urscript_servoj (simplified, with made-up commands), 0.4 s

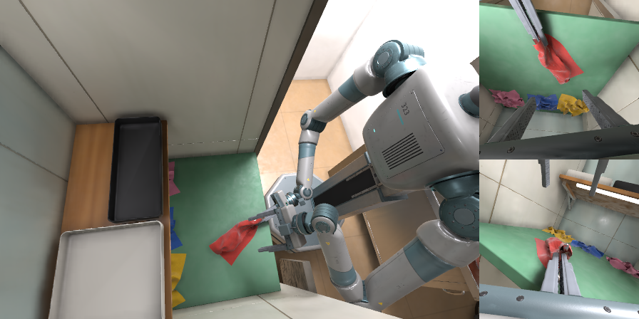R joints 11 11 -79 85 -85 -53 91, 482 125 828, 92 40 -3, 40 -88 25, 5. L joints 18 31 -40 139 7 -103 -115, 519 188 983, 64 0 -77, -20 97 -16, 100. Torso joints 847. Base. Camera 695 259 1850, -16 -38 -91, -98 13 12
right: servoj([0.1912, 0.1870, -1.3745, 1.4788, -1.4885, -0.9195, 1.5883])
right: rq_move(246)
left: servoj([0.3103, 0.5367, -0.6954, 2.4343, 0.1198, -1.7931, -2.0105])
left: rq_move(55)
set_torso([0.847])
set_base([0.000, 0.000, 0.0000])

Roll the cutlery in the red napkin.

right: servoj([0.1925, 0.1810, -1.3754, 1.4813, -1.4694, -0.9191, 1.2671])
right: rq_move(252)
